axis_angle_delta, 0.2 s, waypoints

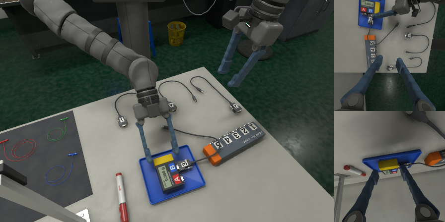R 729 107 53, 72 20 -66, -27 96 0, 67. L 592 301 231, 3 -17 -98, -97 -25 1, 42. Camera 981 93 568, -63 6 -78, 7 100 2

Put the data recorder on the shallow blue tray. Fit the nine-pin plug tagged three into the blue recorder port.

right position: -2.2 -0.7 4.5; rotation: -0.04 0.99 -0.13 0.6; gripper: 8.4
left position: 0.0 0.0 0.0
